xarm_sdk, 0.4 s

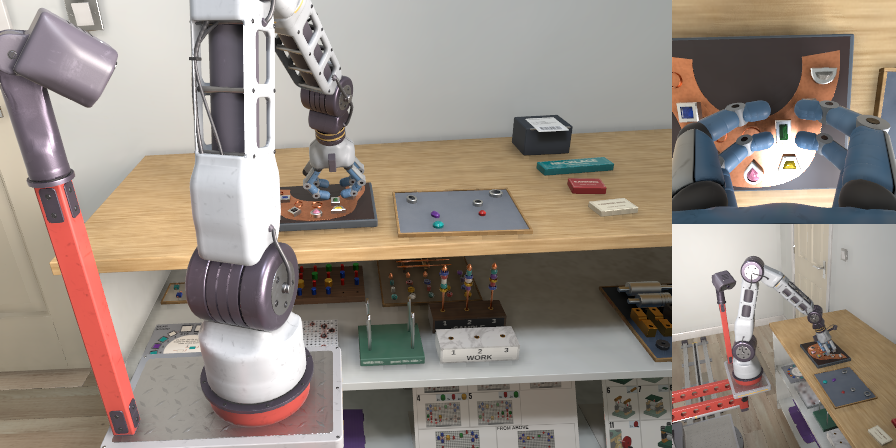R 757 -130 39, 34 -1 -94, 0 -100 1, 22, tips 18 -20 130, 18 18 130, -18 19 130, -18 -19 130. Base. Camera -352 -149 518, 89 2 -45, -1 -100 -5
arm.set_servo_cartesian([757.1, -129.8, 39.4, 179.1, -19.6, 0.3])
arm.set_gripper_position(147)
arm.move_thumb(18.4, -19.9, 130.3)
arm.move_index(18.4, 17.9, 129.9)
arm.move_middle(-18.4, 19.0, 130.0)
arm.move_ring(-18.4, -19.0, 130.2)
base.move(0.0, 0.0, 0.0)

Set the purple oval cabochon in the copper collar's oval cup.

arm.set_servo_cartesian([737.1, -199.7, 61.8, 179.6, -19.9, 9.5])
arm.set_gripper_position(190)
arm.move_thumb(18.4, -22.5, 131.2)
arm.move_index(18.4, 21.7, 131.1)
arm.move_middle(-18.4, 22.9, 130.6)
arm.move_ring(-18.4, -22.3, 131.0)
base.move(0.0, 0.1, 0.0)
